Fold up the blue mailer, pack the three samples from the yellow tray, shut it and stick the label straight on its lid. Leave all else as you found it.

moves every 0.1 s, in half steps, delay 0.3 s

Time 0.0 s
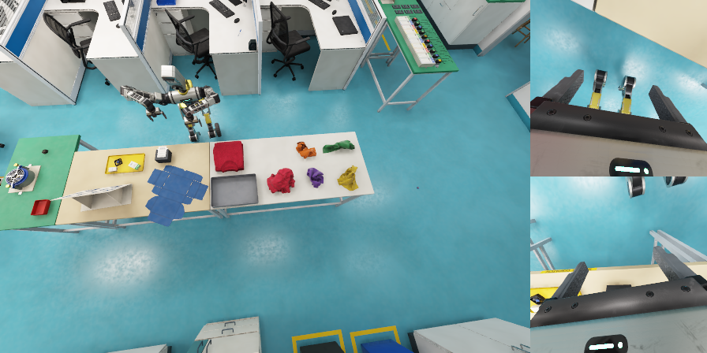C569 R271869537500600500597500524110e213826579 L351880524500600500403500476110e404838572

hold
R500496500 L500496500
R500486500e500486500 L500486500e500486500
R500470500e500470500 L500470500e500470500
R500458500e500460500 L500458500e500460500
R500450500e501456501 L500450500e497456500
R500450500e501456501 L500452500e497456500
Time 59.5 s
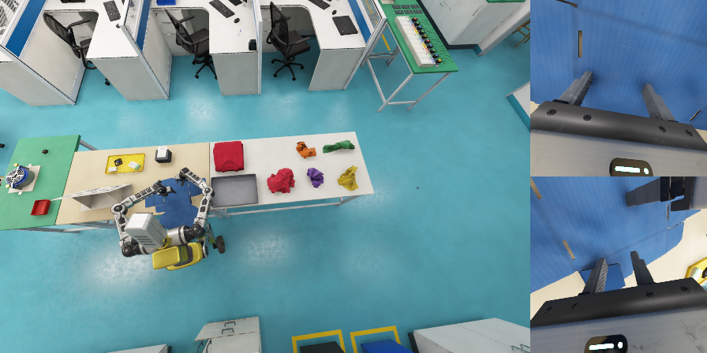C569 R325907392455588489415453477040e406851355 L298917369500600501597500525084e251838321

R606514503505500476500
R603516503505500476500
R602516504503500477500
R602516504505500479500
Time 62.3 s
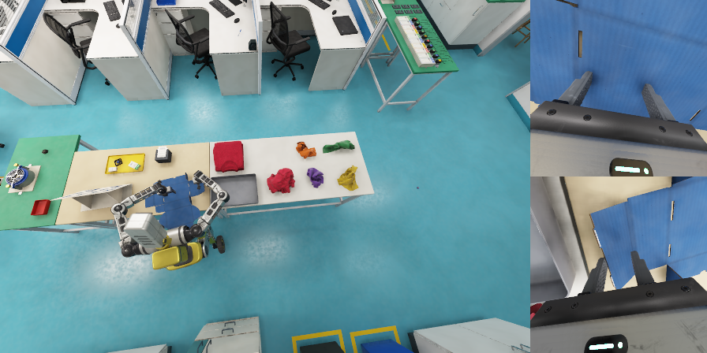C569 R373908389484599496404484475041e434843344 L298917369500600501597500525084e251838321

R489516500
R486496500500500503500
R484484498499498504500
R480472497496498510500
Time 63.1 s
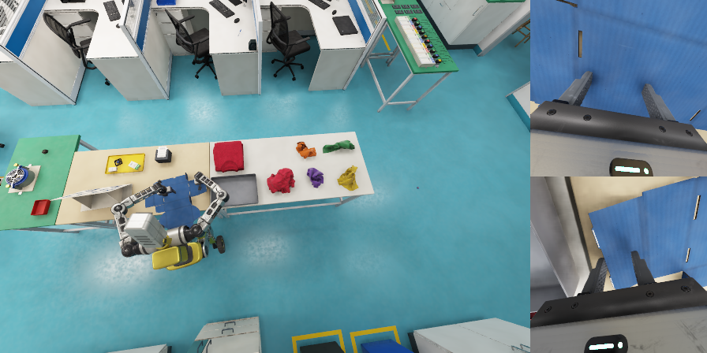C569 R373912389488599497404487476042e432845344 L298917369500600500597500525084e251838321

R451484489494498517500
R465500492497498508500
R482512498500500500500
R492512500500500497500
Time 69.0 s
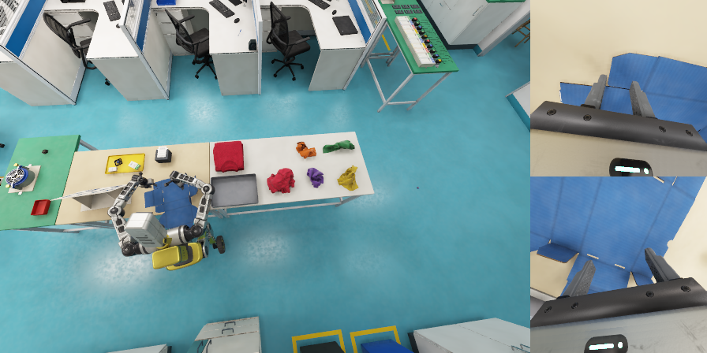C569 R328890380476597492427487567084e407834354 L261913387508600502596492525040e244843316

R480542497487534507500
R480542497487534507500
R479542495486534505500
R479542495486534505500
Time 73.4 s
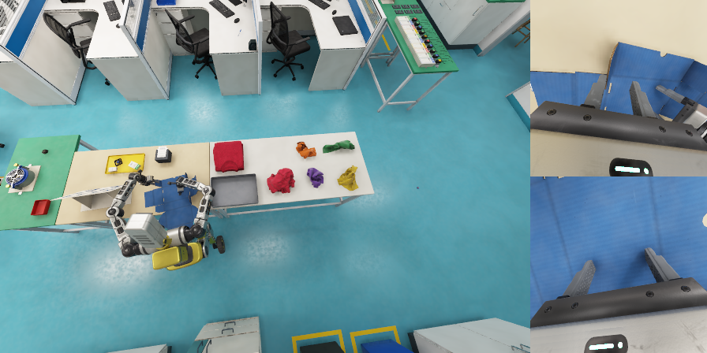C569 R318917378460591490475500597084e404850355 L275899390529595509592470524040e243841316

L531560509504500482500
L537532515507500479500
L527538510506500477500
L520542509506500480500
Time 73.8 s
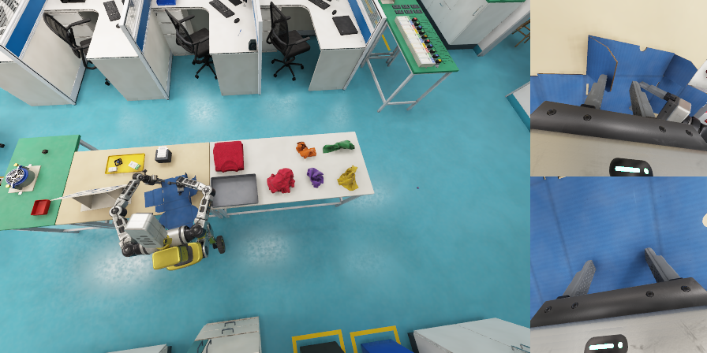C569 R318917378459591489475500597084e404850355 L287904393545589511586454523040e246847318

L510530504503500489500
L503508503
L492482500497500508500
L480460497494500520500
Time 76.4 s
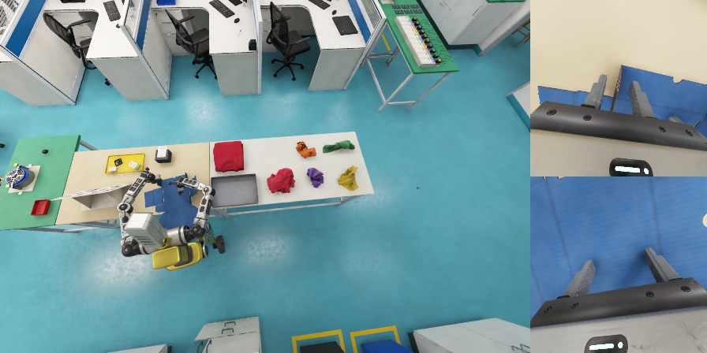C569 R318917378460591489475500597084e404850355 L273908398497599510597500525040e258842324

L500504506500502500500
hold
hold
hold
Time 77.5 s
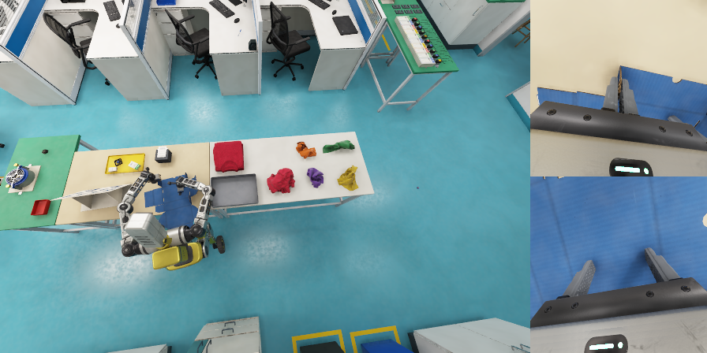C569 R318917378460591489475500597084e404850355 L274908398497599511597500524005e258842324

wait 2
L497504503499500501505
L499500501501500501500
L499494496508500503500
L502486487517500506500e454458475
L505480479523500506500
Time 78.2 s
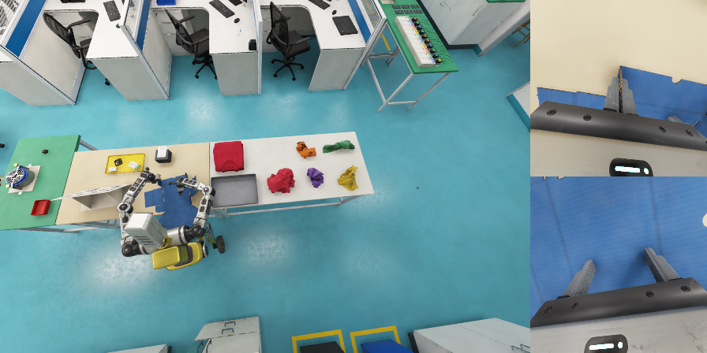C569 R318917378460591489475500597084e404850355 L274908398497599511597500525002e258842324

L506478472523500506500
L510478468523502506500
L513480465524502505505
L515484463524502505500
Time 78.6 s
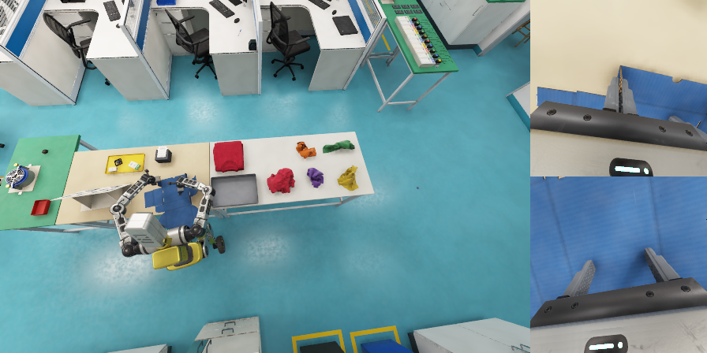C569 R318917378460591489474500597084e404850355 L274906395493596527597500526003e247833317

L516490462524504507500
L516496462524504507500
L516502462523504506500
L516510462523504506500
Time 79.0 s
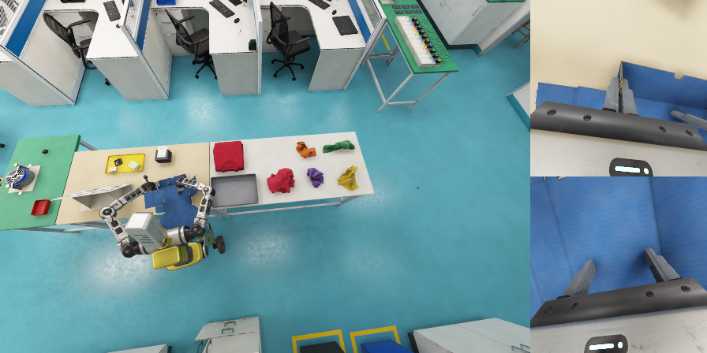C569 R318917377460591488473500596084e404850355 L275903388487588546596500527003e240826311

L516516462523504506500
L516522462523504506500
L516528465518504504500
L517534466508504503500
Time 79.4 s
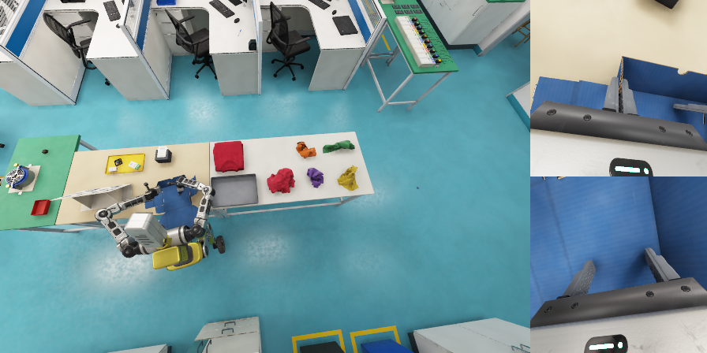C569 R318917377460591488473500596084e404850355 L277902382483576562596500526003e237826309

L514534475501504501500
hold
L509518494
hold
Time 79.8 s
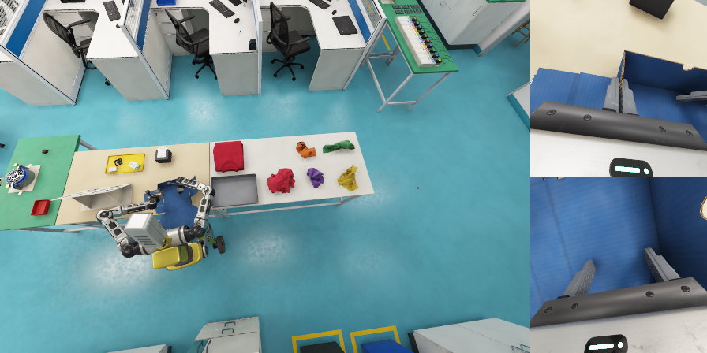C569 R318917377460591488473500596084e404850355 L279905375479563575596500527003e235832308

hold
L500502503500500500500
hold
hold
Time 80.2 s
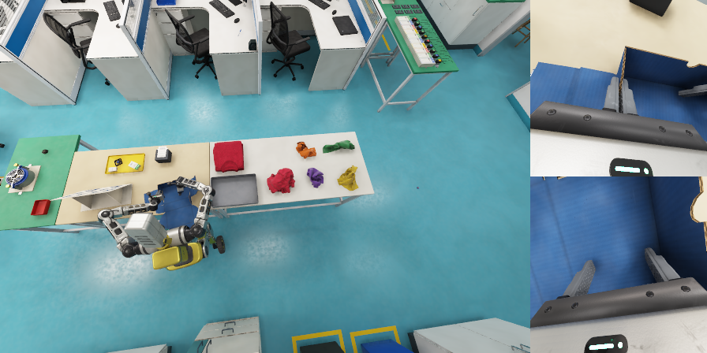C569 R318917377459591488473500596084e404850355 L279906374479562576596500527003e235833309

hold
L500502503500500500500
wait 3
L500502503500500500538
hold
hold
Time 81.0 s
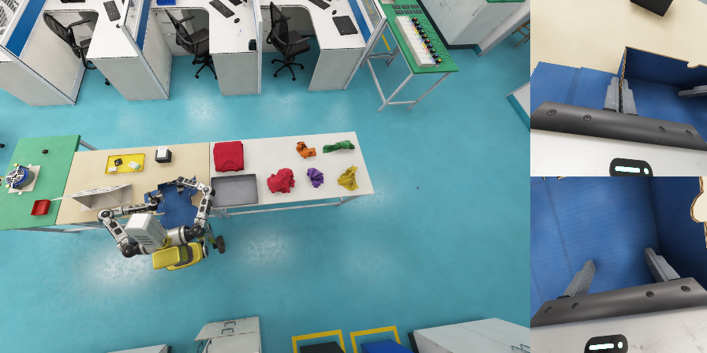C569 R318917377459591488473500596084e404850355 L279906374479562575596500527002e235833309

hold
L499498499497502500500
L495474486489504497500
L489456474483504494500
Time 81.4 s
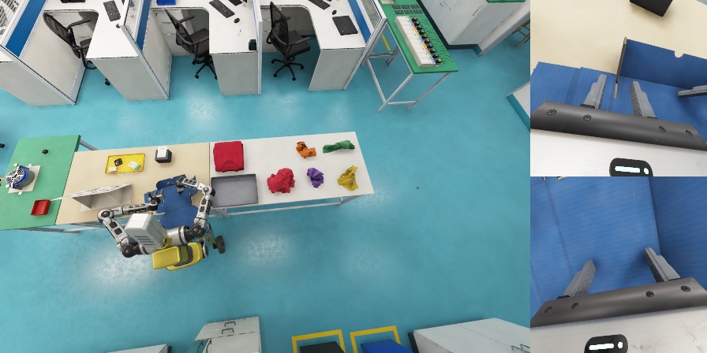C569 R318917377459591488473500596084e404850355 L279906374479562575596500527040e235833309

L481466474477502491500
L476486481470500490500
L475498486468500487500e478484466
L476502487468500487500e476502470
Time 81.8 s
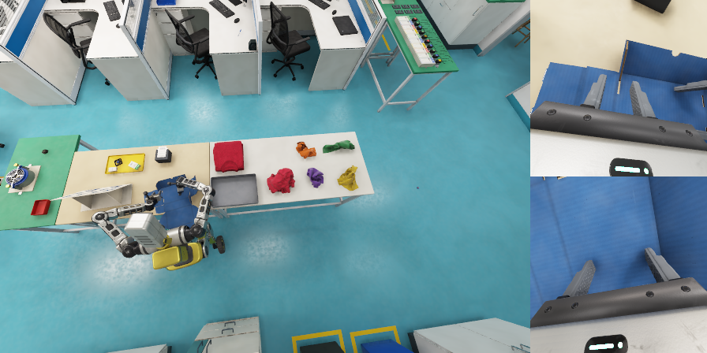C569 R318917377459591488473500596084e404850355 L278900369483569570597499525040e232827304

L476506487468500487500
L476506487468502487500
L476504487468502487500
L476506487468500487500
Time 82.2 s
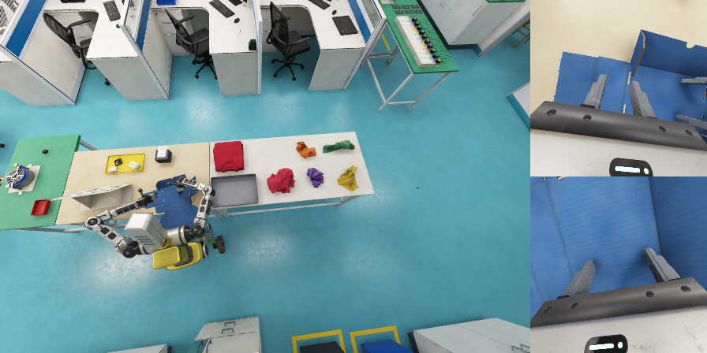C569 R318917377459591488473500596084e404850355 L272899366490585552597496525040e227824296

L478506486466500488500
L475506483466500488500
L469510483468500487500
L461518483469500488500
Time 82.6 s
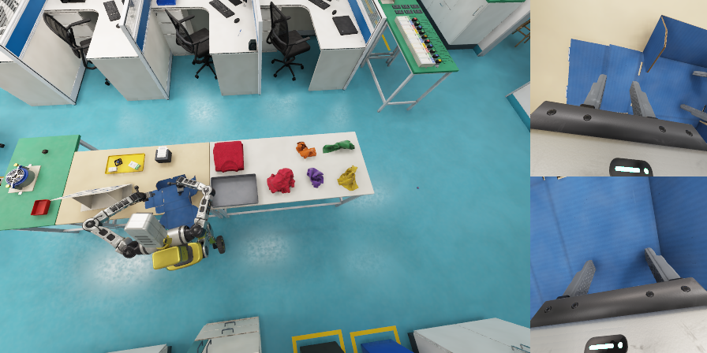C569 R318917377459591488473500596084e404850355 L266899362500596526596492526040e224824293

L447536479477500494500
L435554479487502498500e485522484
L439570484493500501500
L453574489
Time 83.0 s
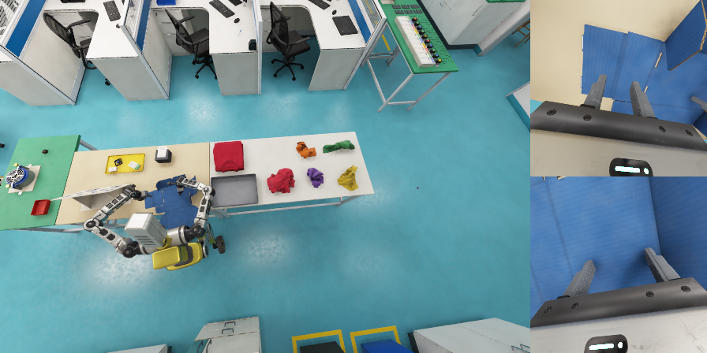C569 R318917377459591488473500596084e404850355 L259902358508599507596490528040e223827293

L476556495
L492532500
L500514503
hold
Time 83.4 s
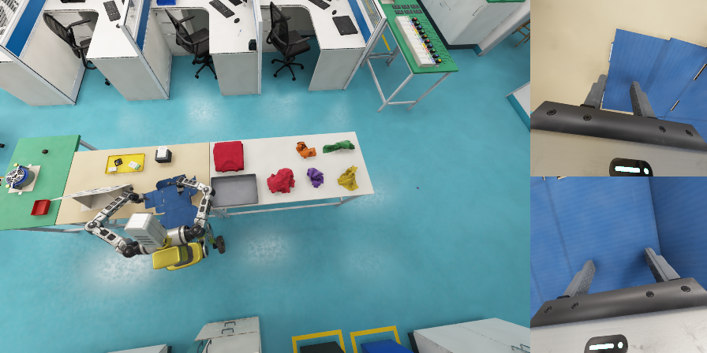C569 R318917377459591488473500596084e404850355 L248916354508600502596492528040e220833291

hold
L508508506
L515508507
L518508507
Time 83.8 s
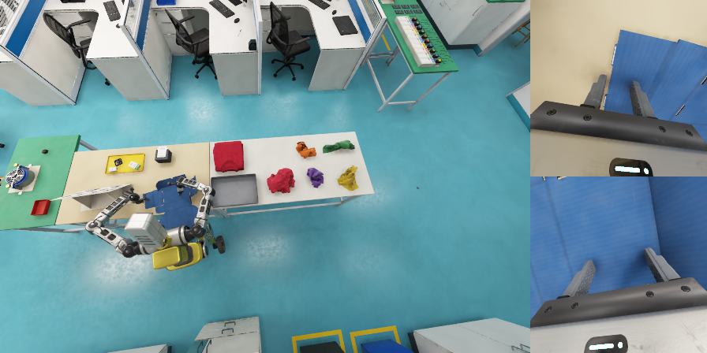C569 R318917377459591488473500596084e404850355 L248918354507600503596492528040e220834291

L517506506
L513496504502502493500
L510484504503502492500
L514472506503500489500
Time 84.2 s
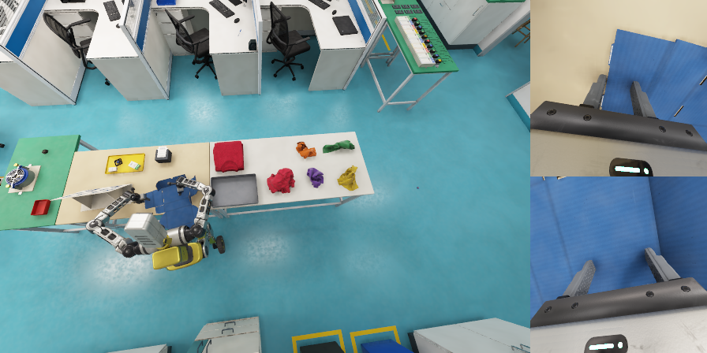C569 R318917377460591488473500596084e404850355 L249918355506600502596494528042e221834292

L517468506503500489500
L521466507503500486500
L525466509503500486500
L528470509503502486500
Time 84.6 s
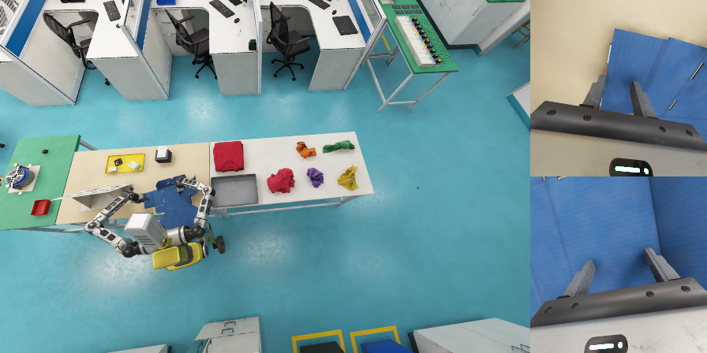C569 R318917377460591488473500596084e404850355 L249914355511599504595489528042e220834290

L525478509504502487500
L506502503501500496500e499496496
L480530497497500506500
L472552494494500514500
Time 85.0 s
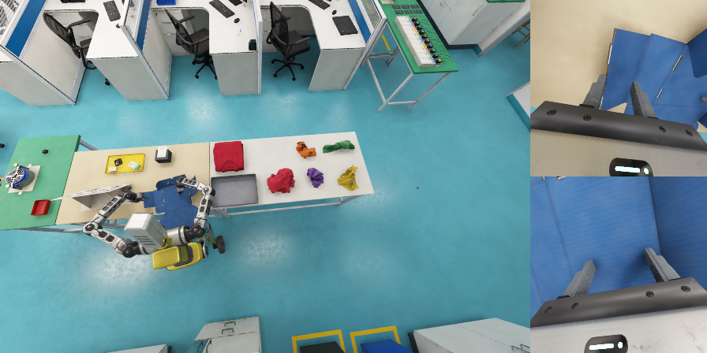C569 R318917377460591488473500596084e404850355 L252906355518598506594481528042e219833288

L479562495496500515500
L496542501496500510500
L510514504
L515494507501500499500
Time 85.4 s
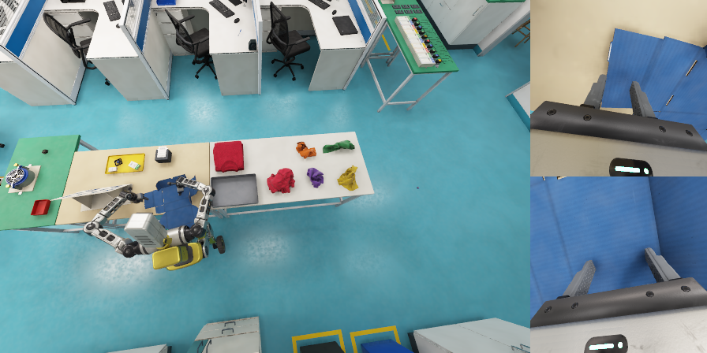C569 R318917377459591488473500596084e404850355 L248913354511599504595488528040e219833289

L511486506503500494500
L515474507503500489500
L520464509503502486500
L528460512504502485500
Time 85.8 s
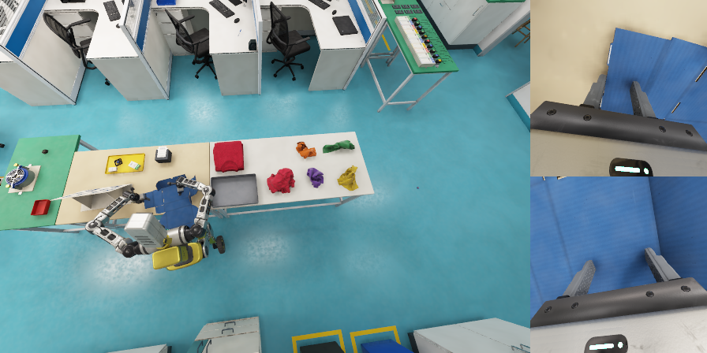C569 R318917377460591488473500596084e404850355 L249916354509600503596491528041e220834291

L535464513504500485500
L544472513504500482500e500492497
L548482515504502482500
L534498512502500493500
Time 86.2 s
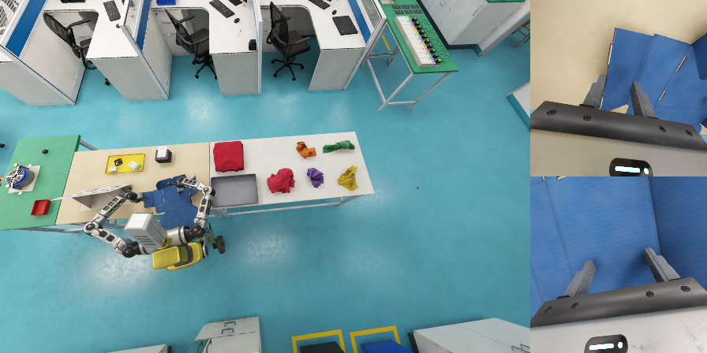C569 R318917377460591489473500596084e404850355 L253907356518598506594481528042e219833288

L518512507499500501500
hold
hold
hold
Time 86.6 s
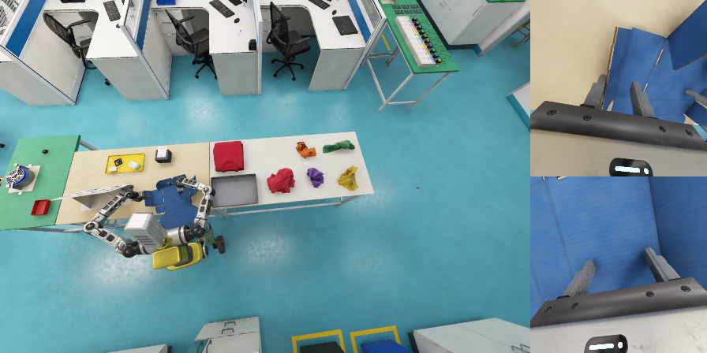C569 R318917377460591488473500596084e404850355 L260905358523597507593476527041e220832290

L501504504500500500460
hold
hold
hold
hold
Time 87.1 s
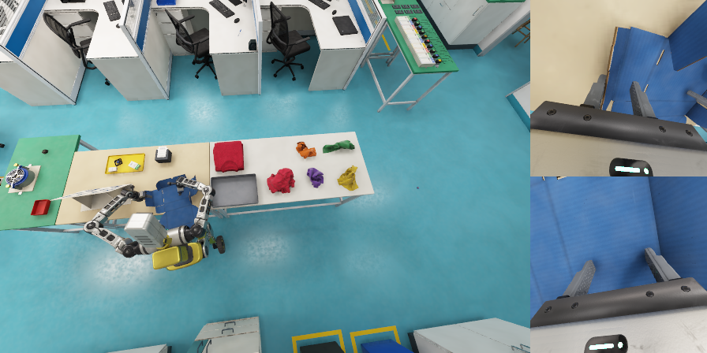C569 R318917377460591488473500596084e404850355 L260905358523597507593476527030e220832290

hold
L501496501
L503486503
L507478504
L513470504499500501500
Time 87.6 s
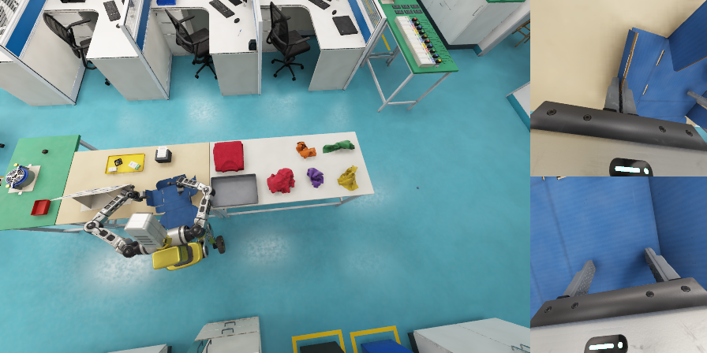C569 R318917377460591488473500596084e404850355 L260905358523597507593476527002e221832291

L518466507497500506500
L525466509496500510500
L534468512496500513500
L542468515494500517500
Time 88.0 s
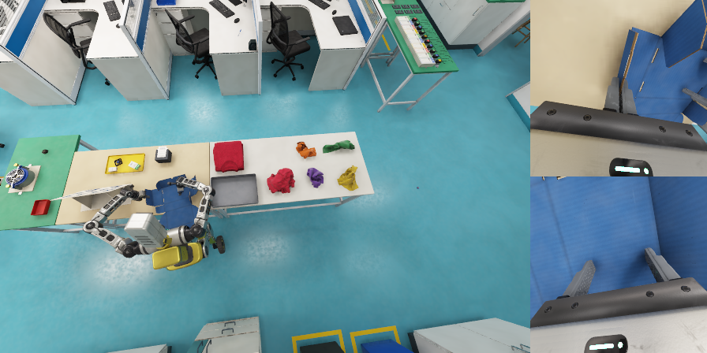C569 R318917377460591488473500596084e404850355 L262900358521597507594478527002e222829292

L552474516494500520500e550460546
L559480518494500520500
L549490516494500514500
L528502509
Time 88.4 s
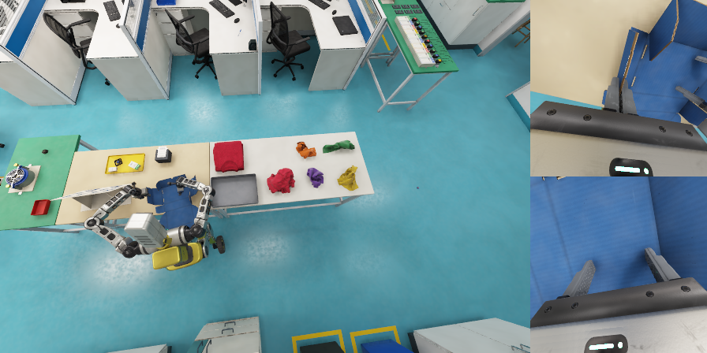C569 R318917377460591488473500596084e404850355 L269892360509600503596491528002e230821300

hold
hold
L500502503500500500500
hold
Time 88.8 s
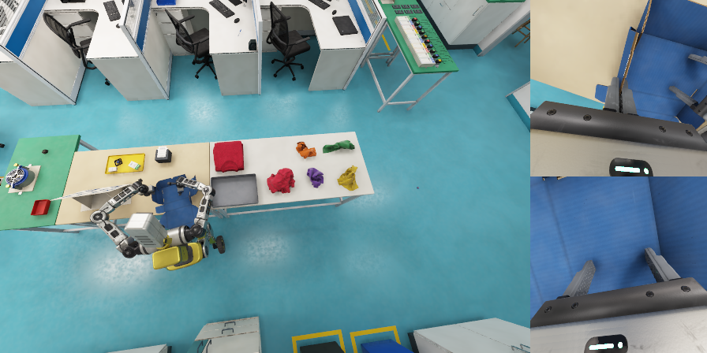C569 R318917377460591488473500596084e404850355 L277888363499600500596501528002e237818306

hold
hold
L500502503500500500500
hold
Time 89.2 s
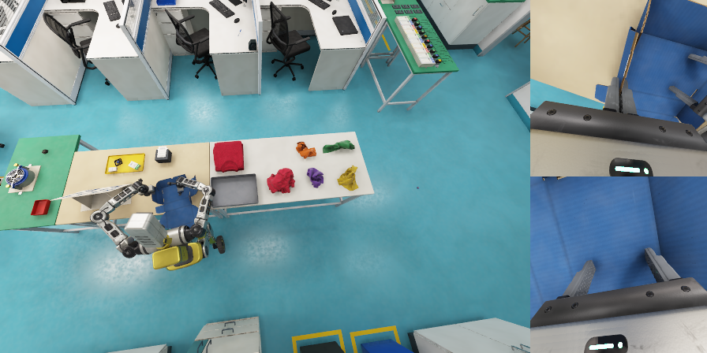C569 R318917377460591488473500596084e404850355 L277888363498600500596502528002e237818306

hold
hold
L500502503500500500538
hold
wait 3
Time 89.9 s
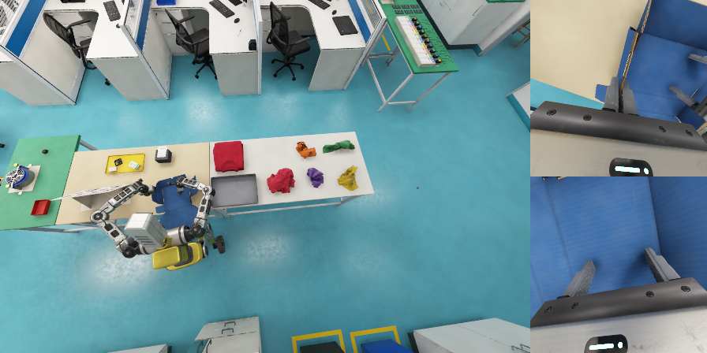C569 R318917377460591488473500596084e404850355 L277888363498600500596502528035e238818306

L502488482500500494500
L506466449500500492500
L504468421502500490500
L497494408502500490500
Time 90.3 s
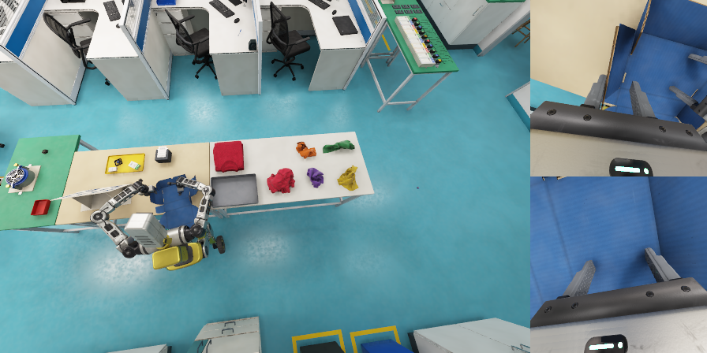C569 R318917377460591488473500596084e404850355 L277887361499600500596500528040e236817304

L491532414503500492500e451512436
L491566428500500494500e462524456
L492586443e472536477
L492596457e482538493
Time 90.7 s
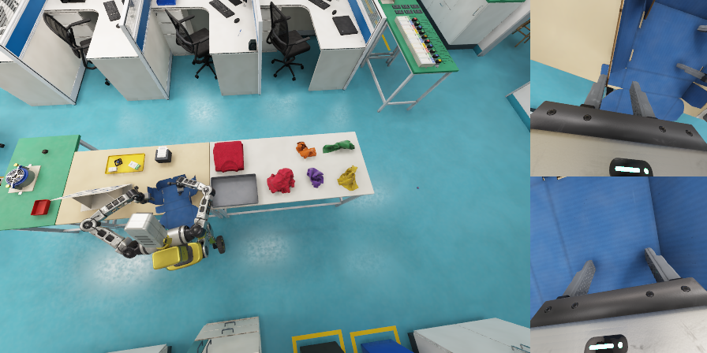C569 R318917377460591488473500596084e404850355 L277884344506600503596494528040e227816293

L495602474e490542507
L496606490e491562517
L499586499
L500550503
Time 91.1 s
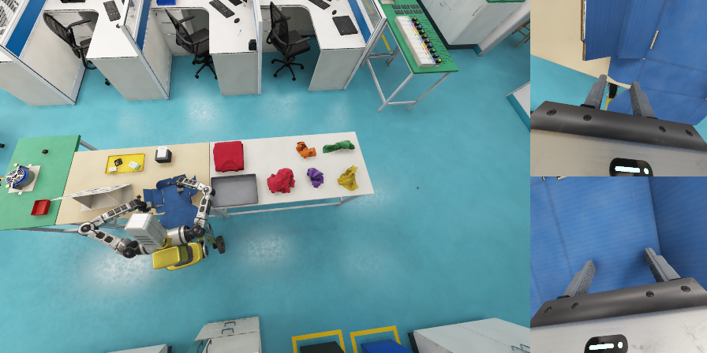C569 R318917377460591488473500596084e404850355 L276906332507600503596492528040e220825287

L500520503
L497508503
hold
hold
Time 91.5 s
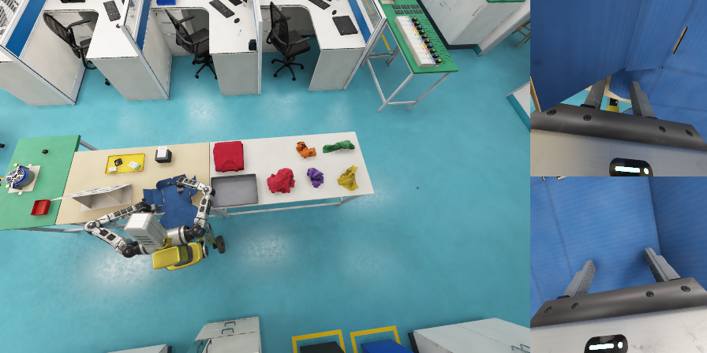C569 R318917377460591488473500596084e404850355 L276918331507600502596493528040e220832290

L508508506
L518508510
L521508510
L517506509501502496500
L511496506503502492500
L511486506503500492500
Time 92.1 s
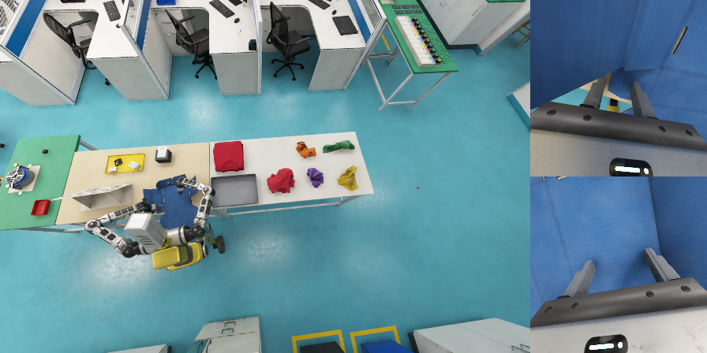C569 R318917377460591489473500596084e404850355 L277918332506600502596494528041e221832292

L513476507503500489500
L514470509504502487500
L518466510504502487500
L522466512503500486500
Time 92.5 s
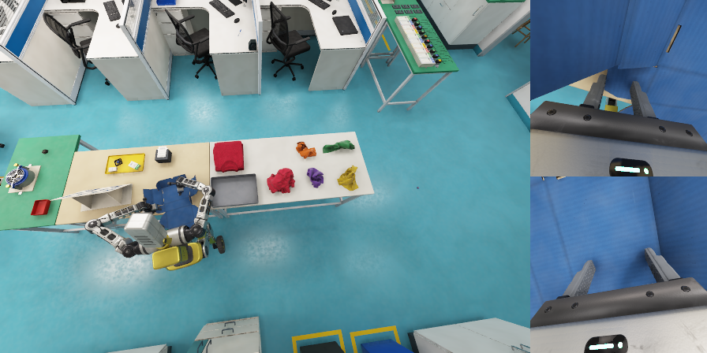C569 R318917378460591489473500596084e404850355 L278917332507600502596492528042e221832292

L530468513504500485500
L534472515506502483500
L541476516507502482500
L545482518506502480500e506496506
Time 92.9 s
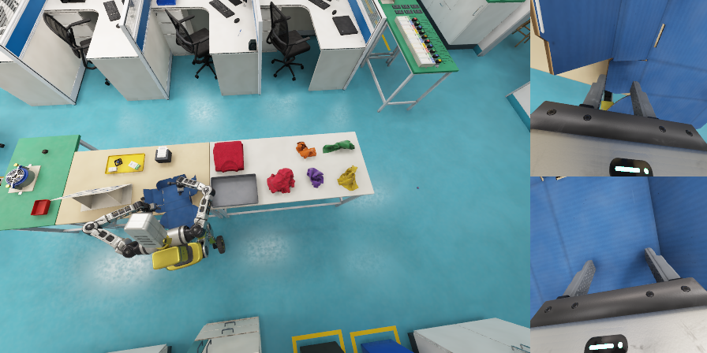C569 R318917378460591489473500596084e404850355 L280910332514599504595485528042e219831288

L552492519507502479500
L556504521506502477500
L559514521506502475500
L559528521506502475500
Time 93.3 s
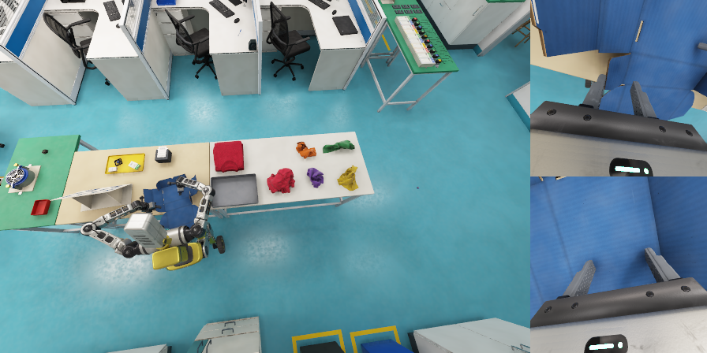C569 R319917378460591489473500596084e404850355 L285902334522597507593477527042e219829287

L552542519505502476500
L542554515505502479500
L531564512505500479500
L537534515509500477500
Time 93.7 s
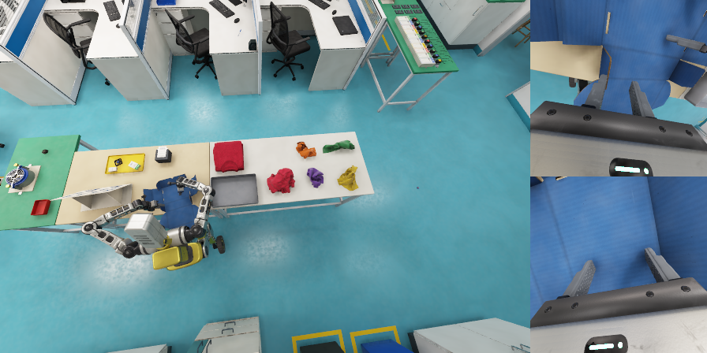C569 R319917378460591489474500596084e404850355 L298897338538592512588460525037e221831291

L527536510507500479500
L520540509506500480500
L508528506504500487500
L500506503500500497500
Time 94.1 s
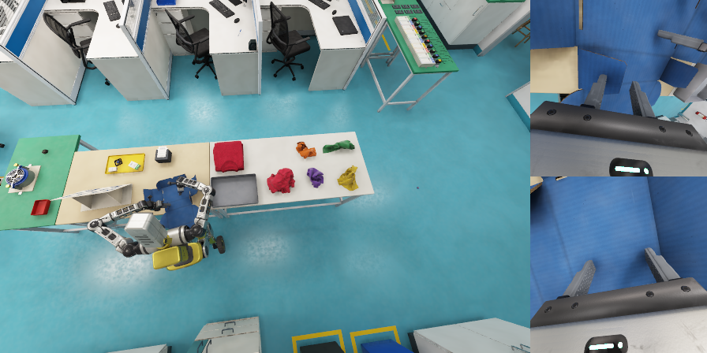C569 R319917378460591489474500596084e404850355 L306908340551585515581447523040e221840293

R499502501500500500500 L500500503497500503500
hold
L499502501
hold
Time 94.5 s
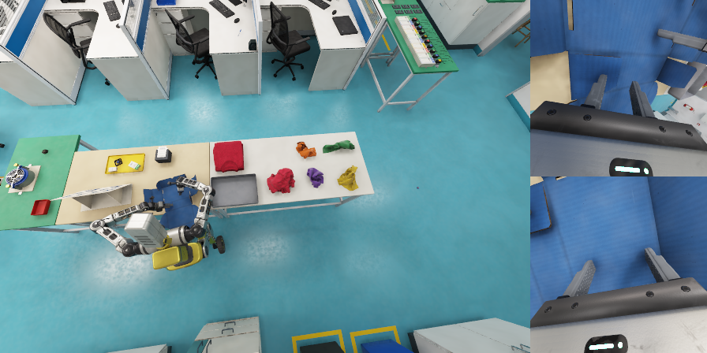C569 R319917378460591489473500596084e404850355 L307912341557581516578441522040e221843293

hold
R501508501 L493480498498498510500
R501512501 L483460497496498518500
R503518503 L468458492494500523500
